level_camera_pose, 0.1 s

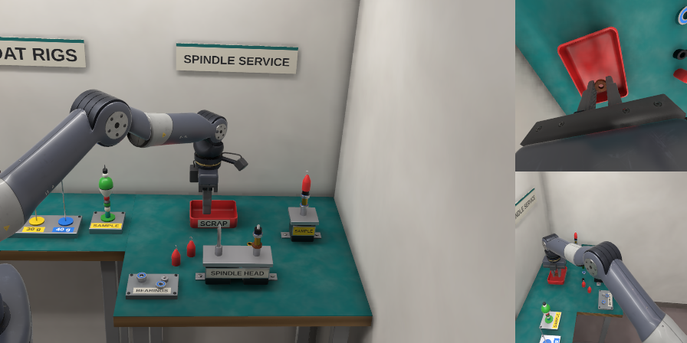R -80 881 1428, -1 100 -1, 9 -1 -100, 20. Base. Camera 921, 3 48 88, 100 -6 0
R480720607499600499509499400020 B500500500

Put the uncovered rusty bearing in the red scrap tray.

R480725607499600499509499400010
